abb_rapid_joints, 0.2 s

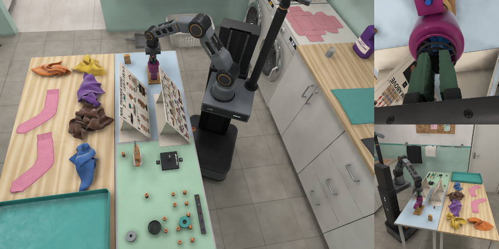R joints 101 35 90 0 55 -127, -40 -497 205, 0 0 -100, -43 90 0, 10. Torso joints 558. Base. Camera 1166 -6 1347, -56 -10 -83, -27 96 7
MoveAbsJ [101.4,35.3,89.8,-0.1,54.7,-127.1], vmax, fine, tool0;
g_MoveTo 10.5;
Set_torso [557.8];
Set_base [0.0,0.0,0.0];

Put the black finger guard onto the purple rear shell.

MoveAbsJ [101.4,35.5,89.8,-0.1,54.3,-127.0], vmax, fine, tool0;
g_MoveTo 6.1;
Set_base [0.2,0.0,0.0];
